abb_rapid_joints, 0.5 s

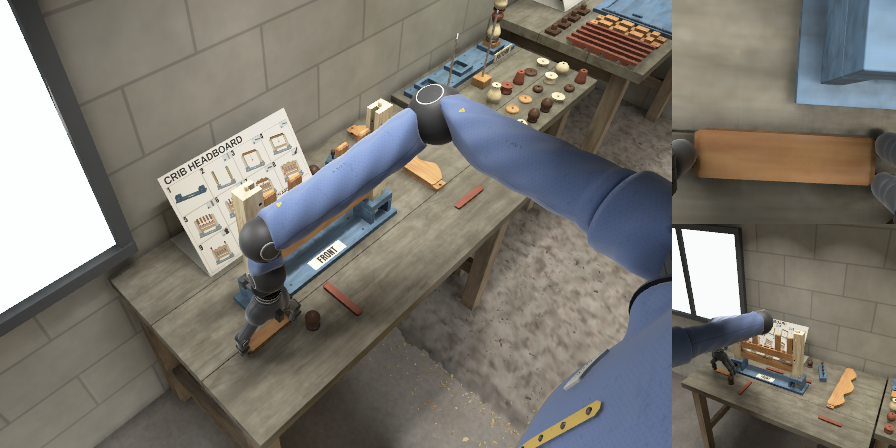R joints 81 22 -109 92 -66 -17 -105, 773 -42 724, 14 -2 -99, -9 -100 0, 124, tips 0 -73 177, 15 73 178, -15 74 178. Torso joints 729. Base. Camera 198 409 1889, 42 -53 -74, -78 -63 1
MoveAbsJ [81.4,21.9,-108.7,92.3,-66.5,-17.1,-105.1], vmax, fine, tool0;
g_MoveTo 123.9;
Set_thumb [0.0,-72.9,177.0];
Set_index [15.2,72.8,178.2];
Set_middle [-15.2,74.3,178.1];
Set_torso [728.8];
Set_base [0.0,0.0,0.0];

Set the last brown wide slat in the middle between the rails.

MoveAbsJ [81.2,21.6,-108.6,92.0,-66.2,-17.2,-105.1], vmax, fine, tool0;
g_MoveTo 127.2;
Set_thumb [0.0,-75.0,177.0];
Set_index [15.2,74.6,178.3];
Set_middle [-15.2,76.4,177.9];
